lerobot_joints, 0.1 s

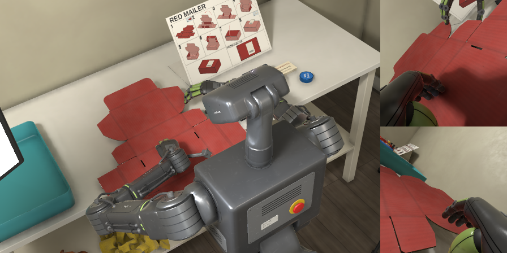R joints 47 23 -21 41 107 -60 -87, 661 -188 56, 35 52 -78, 44 65 62, 80, tips 15 0 124, 21 95 125, 4 94 126, -12 95 122, -28 96 107. L joints 54 26 -85 105 5 -68 69, 506 16 19, 29 1 -96, -91 30 -27, 81, tips 14 1 124, 21 -95 125, 4 -95 125, -12 -95 122, -28 -95 106. Torso joints 416. Base. Camera -656 511 1391, 64 -32 -69, -52 -85 -9
{"right_j1.pos": 47.1, "right_j2.pos": 22.6, "right_j3.pos": -21.3, "right_j4.pos": 41.3, "right_j5.pos": 107.0, "right_j6.pos": -59.6, "right_j7.pos": -87.2, "right_grip.pos": 83, "right_thumb_x.pos": 14.7, "right_thumb_y.pos": -0.3, "right_thumb_z.pos": 124.4, "right_index_x.pos": 21.4, "right_index_y.pos": 94.6, "right_index_z.pos": 125.0, "right_middle_x.pos": 4.1, "right_middle_y.pos": 94.3, "right_middle_z.pos": 125.5, "right_ring_x.pos": -12.4, "right_ring_y.pos": 94.8, "right_ring_z.pos": 121.6, "right_little_x.pos": -28.2, "right_little_y.pos": 95.9, "right_little_z.pos": 106.7, "left_j1.pos": 54.0, "left_j2.pos": 26.5, "left_j3.pos": -84.5, "left_j4.pos": 104.8, "left_j5.pos": 5.1, "left_j6.pos": -68.4, "left_j7.pos": 69.4, "left_grip.pos": 84, "left_thumb_x.pos": 14.0, "left_thumb_y.pos": 0.9, "left_thumb_z.pos": 123.9, "left_index_x.pos": 20.8, "left_index_y.pos": -94.9, "left_index_z.pos": 125.0, "left_middle_x.pos": 4.2, "left_middle_y.pos": -95.2, "left_middle_z.pos": 125.0, "left_ring_x.pos": -12.4, "left_ring_y.pos": -95.0, "left_ring_z.pos": 121.5, "left_little_x.pos": -27.8, "left_little_y.pos": -95.3, "left_little_z.pos": 106.4, "t1.pos": 415.9, "forward.pos": 0.0, "left.pos": 0.0, "turn_left.pos": 0.0}

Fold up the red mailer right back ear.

{"right_j1.pos": 46.5, "right_j2.pos": 22.0, "right_j3.pos": -21.5, "right_j4.pos": 42.5, "right_j5.pos": 106.5, "right_j6.pos": -58.4, "right_j7.pos": -86.5, "right_grip.pos": 84, "right_thumb_x.pos": 14.7, "right_thumb_y.pos": -0.4, "right_thumb_z.pos": 124.4, "right_index_x.pos": 21.7, "right_index_y.pos": 95.2, "right_index_z.pos": 125.2, "right_middle_x.pos": 4.1, "right_middle_y.pos": 94.2, "right_middle_z.pos": 125.5, "right_ring_x.pos": -12.4, "right_ring_y.pos": 94.7, "right_ring_z.pos": 121.6, "right_little_x.pos": -28.1, "right_little_y.pos": 96.0, "right_little_z.pos": 106.8, "left_j1.pos": 52.6, "left_j2.pos": 26.5, "left_j3.pos": -85.3, "left_j4.pos": 105.1, "left_j5.pos": 0.0, "left_j6.pos": -68.4, "left_j7.pos": 71.0, "left_grip.pos": 81, "left_thumb_x.pos": 16.9, "left_thumb_y.pos": -2.1, "left_thumb_z.pos": 124.9, "left_index_x.pos": 20.9, "left_index_y.pos": -95.5, "left_index_z.pos": 125.0, "left_middle_x.pos": 3.9, "left_middle_y.pos": -94.9, "left_middle_z.pos": 124.7, "left_ring_x.pos": -12.5, "left_ring_y.pos": -95.5, "left_ring_z.pos": 121.6, "left_little_x.pos": -27.9, "left_little_y.pos": -96.1, "left_little_z.pos": 106.8, "t1.pos": 415.8, "forward.pos": 0.2, "left.pos": 0.0, "turn_left.pos": 0.0}
